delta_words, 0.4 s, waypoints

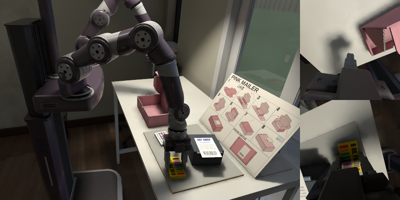R 121 585 591, 2 98 -21, -99 -1 -14, 55. L 25 435 1194, 0 100 1, -37 1 -93, 0. Base. Camera 1433, 2 46 89, 100 -4 0

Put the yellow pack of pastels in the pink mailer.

R left 6 up 88 away 28 ccw 10 close 14 L right 0 B500500500
